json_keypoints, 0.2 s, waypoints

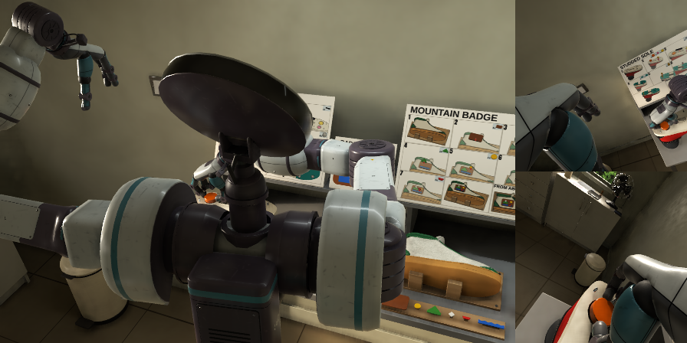R 636 342 200, 1 0 -100, 26 97 0, 21, tips 24 29 133, 25 86 135, 9 55 79. L 454 521 682, 0 0 -100, -100 0 0, 119, tips 21 14 152, 30 -130 154, 6 -130 154. Base. Camera -634 -244 1216, 79 26 -56, 24 -97 -10
{"right": {"points": [635.4, 341.8, 319.9, 630.7, 321.6, 199.9, 641.4, 361.7, 199.9], "thumb": [24.4, 29.0, 133.3], "index": [25.3, 86.3, 135.1], "middle": [8.6, 55.5, 78.6]}, "left": {"points": [453.9, 521.5, 801.6, 384.4, 521.3, 681.6, 523.4, 521.2, 681.5], "thumb": [21.4, 13.5, 151.9], "index": [29.9, -129.6, 153.6], "middle": [5.8, -130.1, 154.5]}, "base": [0.0, 0.0, 0.000]}

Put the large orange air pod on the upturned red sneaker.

{"right": {"points": [635.3, 341.8, 319.7, 630.5, 321.1, 199.7, 641.6, 362.3, 199.7], "thumb": [24.4, 28.0, 133.4], "index": [25.4, 87.4, 135.1], "middle": [8.7, 54.7, 79.1]}, "left": {"points": [453.9, 521.4, 801.8, 384.4, 521.3, 681.8, 523.4, 521.2, 681.8]}, "base": [-0.1, 0.0, 0.000]}
